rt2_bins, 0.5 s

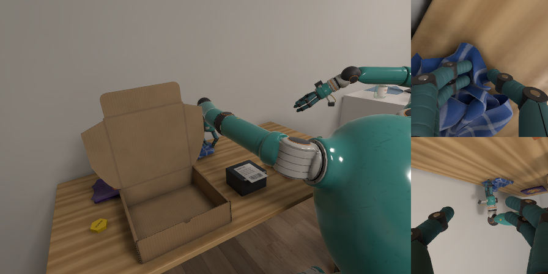R 496 -86 1034, 51 66 -56, -79 61 0, 70, tips 0 -44 146, 12 43 146, -12 43 146. L 725 299 817, 6 -5 -100, -69 -73 -1, 22, tips 0 19 145, 12 -18 146, -12 -21 146. Base. Camera -398 628 1362, 89 -25 -39, -30 -95 -9

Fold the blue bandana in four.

0 128 128 128 128 128 128 113 128 128 128 128 128 128 128 128 128 129 129 127 128 128 128 242 128 123 128 128 133 128 128 133 129 128 128 128
